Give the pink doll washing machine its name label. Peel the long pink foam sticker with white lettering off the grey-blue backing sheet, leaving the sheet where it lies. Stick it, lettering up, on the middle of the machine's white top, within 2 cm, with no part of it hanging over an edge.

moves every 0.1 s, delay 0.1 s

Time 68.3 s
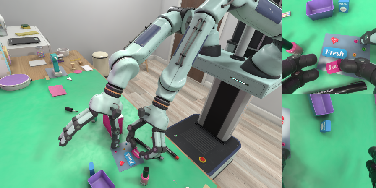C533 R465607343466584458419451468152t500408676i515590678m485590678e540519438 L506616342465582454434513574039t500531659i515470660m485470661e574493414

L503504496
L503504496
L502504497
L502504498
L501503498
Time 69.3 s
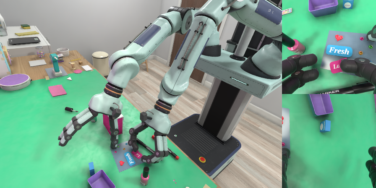C533 R465606343466584458419451468152t500408677i515590678m485590678e540519439 L508618340465582454434513574039t500532659i515470660m485470661e573494413

L497501501499501500500
L494501503498502500500t500495498i500503499m500504498
L493501505497503500500t500491497i500507498m500507498
L493501505497503500500t500491496i500508497m500508497
Rt500495498 L493502505496503500500t500489496i500510497m500510497
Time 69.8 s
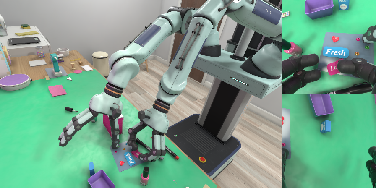C533 R465606343466584458419452468152t500406676i515590678m485590678e540519438 L506619342464580453437516576027t500524656i515475658m485476658e572496415

L493502504496503501500t500492498
Rt500496498 L493502505496504501500t500493499i500507499m500507499
Rt500497498 L494502504496505500500t500494499i500507499m500507499
L495502503497504500500t500495500
Rt500498498 Lt500508505i500495504m500494504
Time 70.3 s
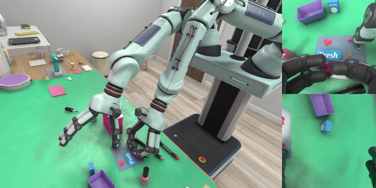C533 R465607343467584458418452468152t500406676i515590678m485590678e540519438 L503619344460577450442521579003t500512653i515486656m485487656e570500423

Rt500498499 Lt500510506
Rt500499499
hold
Rt500499500 Le501497496
Lt500498500
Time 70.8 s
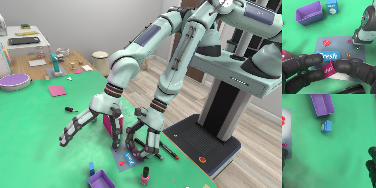C533 R466607343467585458418452468152t500406675i515590678m485590678e540519439 L502619344459577450443521579018t500521659i515481660m485481660e570501424

Rt500500501 L499501501498502500500
L496501502496504500500t500496499i500501500m500501500
L495501502496504500500t500495498i500503499m500503499e499505507
L497500501t500494497i500505498m500505498
Rt500500499
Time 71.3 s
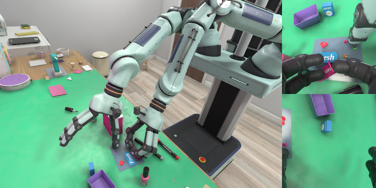C533 R466607343467585458418452468152t500407677i515590678m485590678e540519439 L501619344457575449446525580013t500517658i515482659m485482659e570502426

Lt500504502i500499501m500499501
Lt500507503m500498502e501497497
Rt500501500 L499501500499501500500t500504503i500500502m500500502
L498501501497504500500t500499500i500500501m500500501
Rt500501501 L497501502496506500500t500494498i500503499m500503499
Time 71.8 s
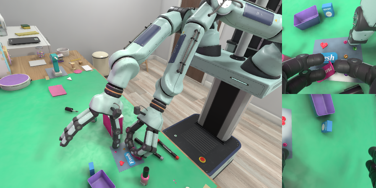C533 R466607343467585458418452468152t500407676i515590678m485590678e540519439 L501619344457574448447526581013t500519659i515483660m485483660e570502425

Rt500501501 L497501501496506500500t500490495i500506497m500506497e499503501
L497501501496506500500i500506497
Rt500501501 Lm500506497e500499497
hold
Rt500502501 Lt500497499i500503499m500504499e501497494
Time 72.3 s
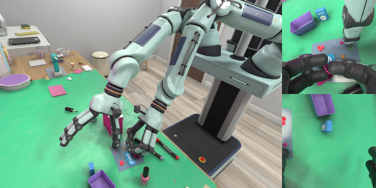C533 R466607343467585458418452468152t500407676i515590678m485590678e540519438 L500619345452571448455531584000t500509654i515489657m485489657e569503426

L499501500499501500500t500499501i500502500m500501501
L499501502499502499500t500499501m500502501
L499502503498502498500t500498500i500502500m500503500
L499502501499501499500i500502500
Lt500496498i500503499m500505498
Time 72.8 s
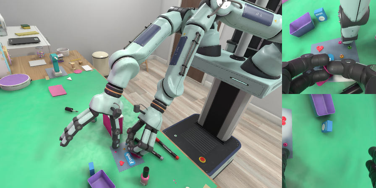C533 R466607343467585459418453468152t500408677i515590678m485590678e540519439 L499619346452570447457534584000t500508655i515492657m485490658e570502426

L499502500t500495497i500503499m500506497
Lt500494497i500504499m500507497
L499502500t500493496i500504498m500508496
Lt500492496i500505498m500510496
Lt500491495i500505498m500511495
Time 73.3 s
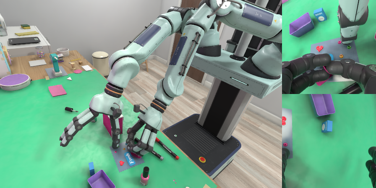C533 R466607343467585458418453468152t500408677i515590678m485590678e540520439 L499619346452570447457533584000t500507656i515495657m485490658e570502426

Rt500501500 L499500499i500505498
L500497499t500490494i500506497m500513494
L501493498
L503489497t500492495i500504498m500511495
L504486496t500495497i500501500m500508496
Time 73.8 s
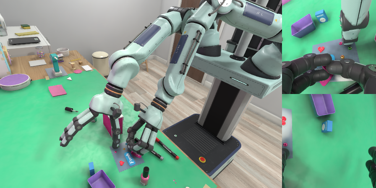C533 R466607343467585459418453468152t500408676i515590678m485590678e540520439 L500617346452570448457533584000t500507656i515496657m485490659e570501426

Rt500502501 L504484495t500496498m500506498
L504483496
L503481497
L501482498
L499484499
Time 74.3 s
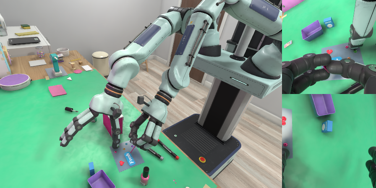C533 R466607343467585459418453468152t500408676i515590678m485590678e540520439 L502608344452570448457533584000t500507657i515495658m485491660e573492424

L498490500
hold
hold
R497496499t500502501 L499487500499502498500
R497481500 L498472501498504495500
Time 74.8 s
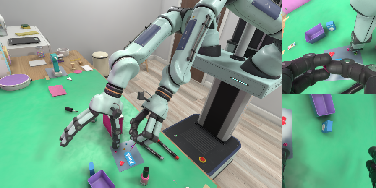C533 R466607343467585459418453468152t500408677i515590678m485590678e540520439 L502604344452571448457533584000t500507657i515495658m485491660e574489424

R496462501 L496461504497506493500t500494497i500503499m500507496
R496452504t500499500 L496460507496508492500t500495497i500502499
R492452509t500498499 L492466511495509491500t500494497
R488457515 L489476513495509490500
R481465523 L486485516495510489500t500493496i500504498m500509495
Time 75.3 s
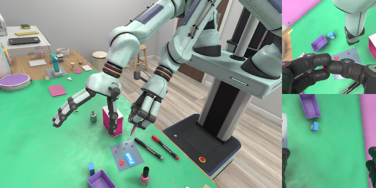C533 R463587346464583458420450468152t500408677i515590678m485590678e541504441 L499586347455574449474544586000t500507657i515495658m485490660e580477427

R475475531 L486491517495510489500t500495497i500502499m500507496
R471487537 L485496519495510489500i500503499
R470493539 L484499519495510489500i500502499
R470496539 L484500519495510490500
R470498539 L484501519495510490500
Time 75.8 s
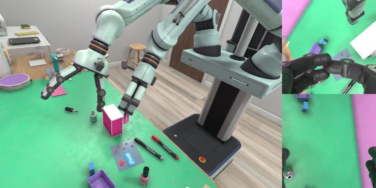C533 R448577363464583458420450468152t500408676i515590678m485590678e533493452 L491582357461578451500554584000t500507657i515495658m485490661e579478431

R471499538 L484502521495511489500
R471500538 L484502521495510489500
R475500532 L483503521495510490500
R480500526 L483503522495509491500
R490500514 L486505521497506494500
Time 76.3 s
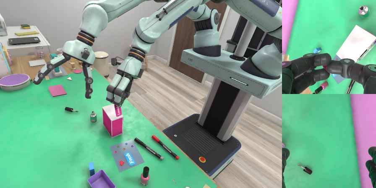C533 R433577381464583458420450468152t500408676i515590678m485590678e523492464 L482583367468581451527558577000t500507657i515495658m485490661e576485434

R497500505 L489506517499503497500
L494504509
L498501503
hold
hold
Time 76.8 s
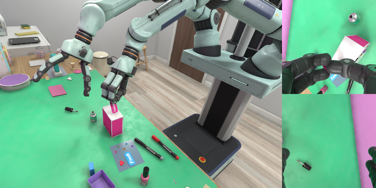C533 R431577383465583458420450468152t500408676i515590678m485590678e522493466 L478585373469581450532558575000t500507657i515495658m485490661e574490436

hold
L501504500497503504500
L502508501495504507500
L503509501496503506500i500503498m500508495
L501507501i500502499m500507496
L499506501502500502500
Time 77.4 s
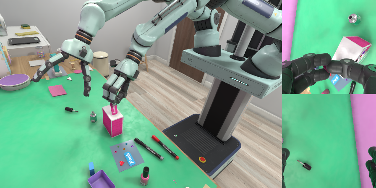C533 R431577383465583458420450468152t500408676i515590678m485590678e522493466 L478587373462577448531564571000t500507657i515495658m485490660e574490441

L498505504505500503500
L498504505507500503500
L497505505509500504500
L497507505511500504500
L497509505513500505500i500503498m500508495
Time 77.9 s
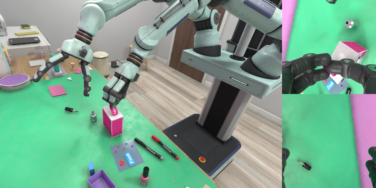C533 R431577383465583458420450468152t500408676i515590678m485590678e522493466 L477590375458579455528559576000t500507657i515495658m485490661e575488437

L498508503514500506500
L499507501515500506500t500493496i500504498m500509495
L500506500514500506500t500492495i500505497m500510494
L500504500512501506500t500490494i500506496m500511493
L500504500509501504500t500489493i500507496m500513492
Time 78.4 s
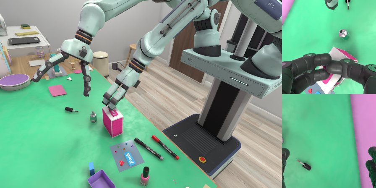C533 R431577383465583458420450468152t500408676i515590678m485590678e522493466 L475595377449582473521542588000t500507657i515495658m485490660e577483420

L500502500506501503500t500488492i500508495m500514491
L500503500504500501500t500490493i500506496m500513492
Lt500489493i500506496m500514492
Lt500488492i500507495m500514491
hold
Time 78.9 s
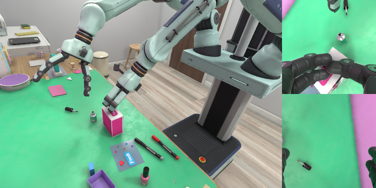C533 R431576383465583458420450468152t500408676i515590678m485590678e522493466 L475595377445581481520535592000t500506657i515496658m485490660e579482410

hold
L501503502504500501500t500494496i500504498m500508496
L501504503509500503500t500501500i500500501m500501500
L501504503511500504500i500499500m500499500
L501505503511500503500i500500499m500500501
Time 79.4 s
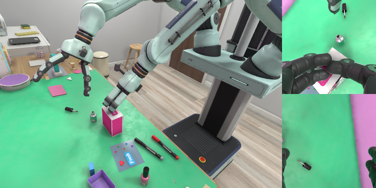C533 R431577383464583458420450468152t500408676i515590678m485590678e522493466 L475595378442581487519528594000t500507657i515496658m485490660e580481405

L501504504511501503500i500500499
L502504504510501503500m500500501
L502504504510500502500t500504500i500497500m500496501
L502504505510500502500t500508501i500491501m500492501
L501504504507501502500t500512501i500488501m500487500
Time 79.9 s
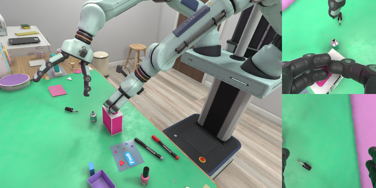C533 R431577383465583458420450468152t500408676i515590678m485590678e522493466 L475595380438578500517513598000t500509657i515493658m485488659e586483388

L501504501t500517503i500486502m500483501
Lt500516503m500485501
Lt500513502m500488502
Lt500505500m500494502
Lt500497499m500497502
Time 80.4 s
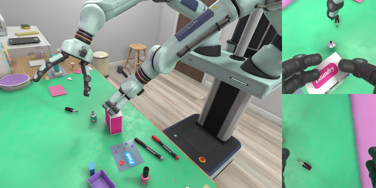C533 R431577383465583458420450468152t500408676i515590678m485590678e522493466 L475595381436577504518510598032t500529660i515478660m485471659e588485383

Lt500495499m500499502
Lt500495499m500500502
L501500499501499499500t500498500i500499500m500501501
L501494499501497499500m500504501
L500492499501493498500t500503500i500496500m500503500
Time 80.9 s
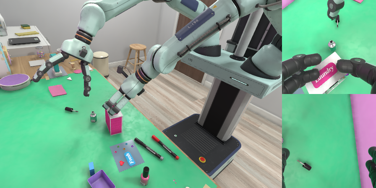C533 R431577383465583458420450468152t500408676i515590678m485590678e522493466 L475595381436577504518509598028t500524658i515478660m485471660e588485383

L500493499501488497500i500497500m500502500
L500497498501484496500t500505500i500495500m500498500
L500499498501483496500
L499500497501483496500
L500500497500483495500t500504500i500496500m500496500
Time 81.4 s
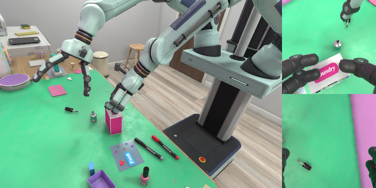C533 R431577383465584458420450468152t500408676i515590678m485590678e522493466 L476593379442581492494506600035t500530659i515472660m485472660e584480397

L500501498500482495500t500502500i500498500m500498500
R500500500 L499501498500482496500t500504500i500495500m500495500
L499500498500486497500t500504500m500496500
Lt500503500
hold
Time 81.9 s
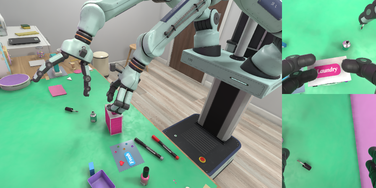C533 R431577383465584458420450468152t500408676i515590678m485590678e522493466 L476593377451585479467505594046t500535659i515467660m485467660e577483418

hold
hold
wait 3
L501500500
hold
hold
